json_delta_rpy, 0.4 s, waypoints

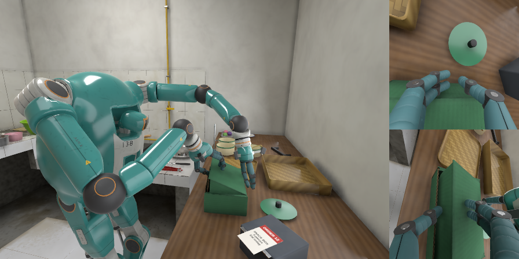R 460 71 109, 38 50 -78, 84 18 52, 43, tips 0 -31 145, 12 27 146, -12 32 146. L 608 69 69, 26 -21 -94, 24 -93 27, 14, tips 0 16 145, 12 -15 147, -12 -15 146. Base. Camera 596 -640 436, -28 93 -22, 96 29 0

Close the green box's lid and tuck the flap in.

{"right": {"position": {"x": -2.1, "y": -1.5, "z": -4.4}, "rotation": {"roll": -3.8, "pitch": 26.1, "yaw": -1.3}, "grip": 0.35, "thumb": {"thumb_x": 0.0, "thumb_y": -0.4, "thumb_z": -0.2}, "index": {"index_x": 0.0, "index_y": 1.5, "index_z": -0.1}, "middle": {"middle_x": 0.0, "middle_y": 0.6, "middle_z": -0.1}}, "left": {"position": {"x": -1.4, "y": -0.6, "z": -2.2}, "rotation": {"roll": -0.2, "pitch": 0.1, "yaw": 0.3}, "thumb": {"thumb_x": 0.0, "thumb_y": -0.4, "thumb_z": -0.1}, "index": {"index_x": 0.0, "index_y": -0.1, "index_z": -0.4}, "middle": {"middle_x": 0.0, "middle_y": -0.7, "middle_z": 0.5}}, "base": {"forward": -0.2, "left": 0.1, "turn_left": 0.0}}
